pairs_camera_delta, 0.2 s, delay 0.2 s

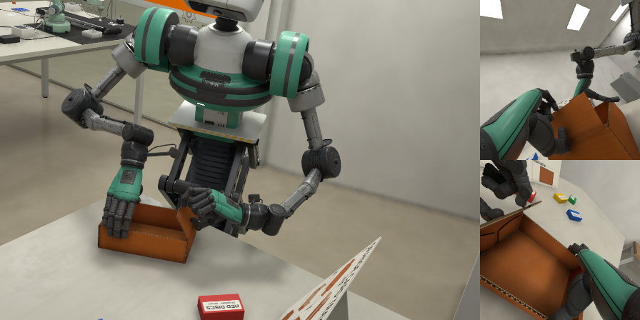R -278 156 1345, -13 89 43, -7 42 -90, 96, tips 13 -37 104, 21 129 108, 4 128 109, -13 128 107, -30 121 88. L -135 134 1299, -92 39 3, 36 82 45, 21, tips 16 -23 106, 16 -73 108, 6 -43 72, -10 -40 63, -21 -39 57. Base. Camera 772, 14 -90 -41

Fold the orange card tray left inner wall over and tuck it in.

R: position x=-3 y=+8 z=+3 rotation rx=-1.0 ry=-0.1 rz=+0.2 thumb thumb_x=+3 thumb_y=+0 thumb_z=+0 index index_x=+1 index_y=-2 index_z=+1 middle middle_x=+0 middle_y=+0 middle_z=+0 ring ring_x=+0 ring_y=+0 ring_z=+0 little little_x=+0 little_y=+0 little_z=+0 | L: position x=-1 y=+4 z=+0 rotation rx=+0.1 ry=+0.0 rz=-0.1 grip=+3 thumb thumb_x=+0 thumb_y=+3 thumb_z=+2 index index_x=+0 index_y=+1 index_z=+0 middle middle_x=+0 middle_y=+0 middle_z=+2 ring ring_x=+0 ring_y=+0 ring_z=+3 little little_x=+0 little_y=+0 little_z=+3 | base forward=+0 left=+0 turn_left=+0.0
